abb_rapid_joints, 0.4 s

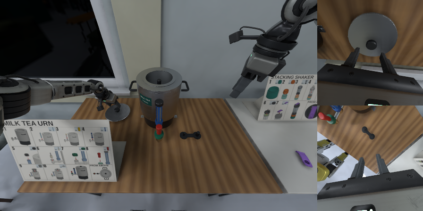R joints 115 61 -97 111 -74 94 -3, 404 -252 375, 6 7 -100, 81 -59 1, 34. L joints 83 33 -120 53 -74 41 6, 619 300 86, 32 -8 -94, 20 98 -1, 58. Torso joints 470. Base. Head 0 45. Camera 122 0 586, 71 1 -71, 1 -100 0
T_ROB_R: MoveAbsJ [114.8,61.2,-96.8,111.2,-73.5,94.3,-3.3], vmax, fine, tool0;
T_ROB_R: g_MoveTo 34.2;
T_ROB_L: MoveAbsJ [83.2,33.0,-120.1,52.7,-74.1,40.8,5.9], vmax, fine, tool0;
T_ROB_L: g_MoveTo 58.4;
Set_torso [470.0];
Set_base [0.0,0.0,0.0];
Set_head [0.4,45.0];

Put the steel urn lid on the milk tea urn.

T_ROB_R: MoveAbsJ [115.7,74.6,-95.2,117.4,-74.6,103.4,-24.4], vmax, fine, tool0;
T_ROB_L: MoveAbsJ [80.9,31.1,-119.0,48.6,-73.1,40.3,3.6], vmax, fine, tool0;
Set_head [0.3,44.9];
